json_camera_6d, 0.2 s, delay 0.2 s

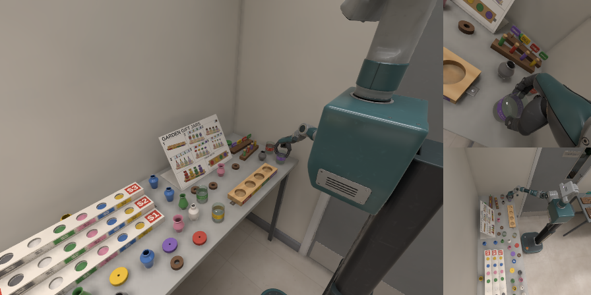R 372 38 1308, -4 85 52, -75 -37 55, 47, tips 15 15 124, 24 77 125, 6 78 125, -10 40 62, -21 40 56. Base. Camera 780, 3 -85 -53
{"arm": {"position": [0.372, 0.038, 1.308], "rotation": [-0.665, 0.366, -0.651, -0.746, -0.370, 0.553], "gripper": 0.047, "thumb": [0.015, 0.015, 0.124], "index": [0.024, 0.077, 0.125], "middle": [0.006, 0.078, 0.125], "ring": [-0.010, 0.040, 0.062], "little": [-0.021, 0.040, 0.056]}, "base": [0.000, 0.000, 0.000]}

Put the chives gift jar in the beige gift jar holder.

{"arm": {"position": [0.334, 0.024, 1.250], "rotation": [-0.756, 0.315, -0.574, -0.654, -0.415, 0.633], "gripper": 0.033, "thumb": [0.020, 0.061, 0.108], "index": [0.022, 0.053, 0.119], "middle": [0.006, 0.053, 0.117], "ring": [-0.010, 0.040, 0.059], "little": [-0.021, 0.040, 0.053]}, "base": [0.000, 0.000, 0.000]}
